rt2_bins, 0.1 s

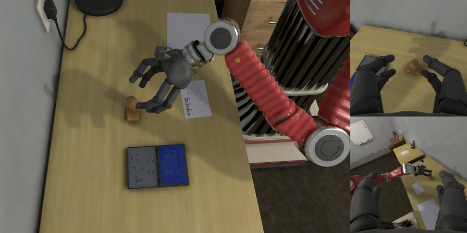R 387 27 428, 23 89 -39, 91 -34 -24, 126, tips 18 -74 147, 18 74 147, -18 74 147, -18 -74 147. L 598 303 117, 75 16 -64, 20 -98 0, 60, tips 18 38 147, 18 -38 146, -18 -38 147, -18 38 147. Camera 579 714 730, -8 -49 -87, -100 8 5

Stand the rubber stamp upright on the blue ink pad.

0 128 128 128 128 128 128 0 128 128 128 128 128 128 128 128 128 128 128 128 127 122 128 128 128 129 133 128 128 128 128 128 128 128 128 128 128 128 128
